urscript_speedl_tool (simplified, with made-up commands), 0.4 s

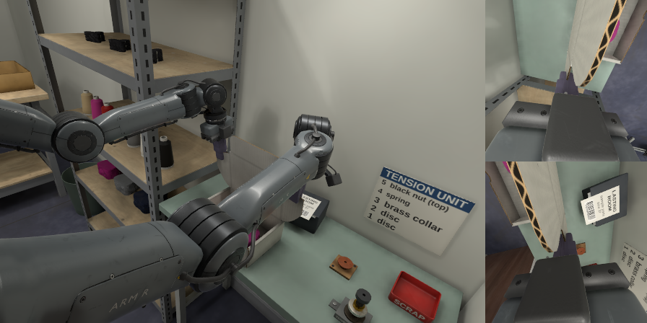R 180 442 585, 4 98 17, 67 -15 73, 2. L -32 443 781, 17 98 6, -67 16 -73, 2. Base. Camera 1440, 4 51 86, 100 -9 0

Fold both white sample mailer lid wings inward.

right: speedl(in_tool([0.007, -0.044, 0.001, -0.15, 0.02, 0.90]), a=5)
right: rq_move(255)
left: speedl(in_tool([0.007, 0.042, 0.003, 0.15, 0.02, -0.89]), a=5)
left: rq_move(254)
set_base([0.000, 0.000, 0.000])
